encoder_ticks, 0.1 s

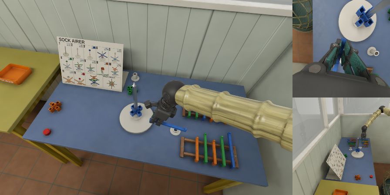R joints 110 58 46 118 -85 -51 -33, 623 -266 905, 1 22 -98, 100 -9 -1, 11. Torso joints 735. Camera 273 -302 1552, 58 14 -80, 25 -97 1
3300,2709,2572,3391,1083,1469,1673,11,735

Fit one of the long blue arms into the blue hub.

3306,2679,2571,3404,1037,1499,1896,0,734
